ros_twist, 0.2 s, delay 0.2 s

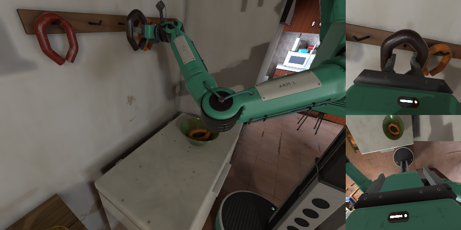R 343 -58 882, 0 0 -100, 0 -100 0, 110. L 858 296 685, 100 -1 1, -1 -100 0, 42. Camera 281 870 734, 45 -72 -53, -83 -56 5

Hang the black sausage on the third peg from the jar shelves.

right_twist: {linear: {x: 0.002, y: -0.001, z: -0.001}, angular: {x: 0.00, y: 0.00, z: 0.00}}
right_gripper: {position: 0.110}
left_twist: {linear: {x: 0.135, y: -0.001, z: -0.001}, angular: {x: 0.00, y: 0.00, z: 0.00}}
left_gripper: {position: 0.044}
